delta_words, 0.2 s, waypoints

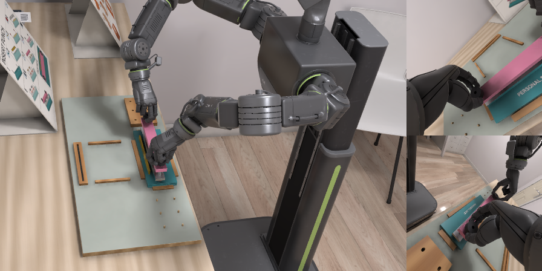R -21 1107 1455, -1 100 3, 47 3 -88, 20, tips 12 23 104, 20 55 105, 5 55 104, -8 34 51, -17 33 46. L 32 1106 1257, 2 100 0, 97 -2 25, 20, tips 12 -22 104, 20 -54 105, 5 -55 104, -8 -34 51, -18 -33 46. Base. Camera 1208, 8 62 78, 99 -14 0

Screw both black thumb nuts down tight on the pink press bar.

R near 2 tipnear 1 cw 31 close 15t503522492i498490496m500491495r500500499l500500499 L near 1 cw 32 tipleft 1 close 15t504477492i498511497m500509497r500500499l500500498 B500500500
